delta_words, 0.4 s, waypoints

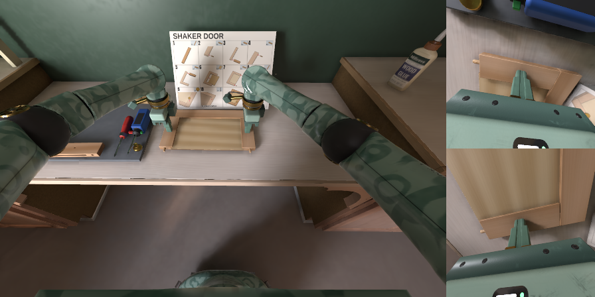R 96 478 457, 0 100 1, 2 -1 100, 0. L -213 478 463, 0 100 1, 2 -1 100, 0. Base. Head 0 53. Camera 1271, 0 80 60, 100 0 0

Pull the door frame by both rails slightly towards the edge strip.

R left 1 down 7 near 16 ccw 1 L left 1 down 8 near 20 tipnear 1 open 1 B500500500
